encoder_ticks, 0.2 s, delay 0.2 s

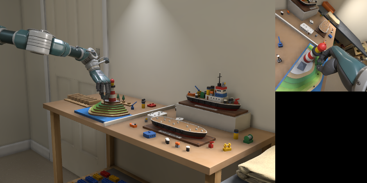R joints 47 81 -63 85 50 -87 113, 418 -612 896, 0 0 -100, -25 -97 0, 7, tips 15 34 124, 23 55 125, 6 56 125, -10 43 56, -22 42 51. Torso joints 723. Base. Camera -860 -1632 1279, 82 53 -21, 54 -84 0
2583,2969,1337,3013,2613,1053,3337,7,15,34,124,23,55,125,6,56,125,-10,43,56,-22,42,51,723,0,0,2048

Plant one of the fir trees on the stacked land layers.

2569,2988,1347,2990,2685,1118,3308,0,16,46,120,22,48,123,6,49,122,-11,43,55,-22,42,51,723,0,0,2048
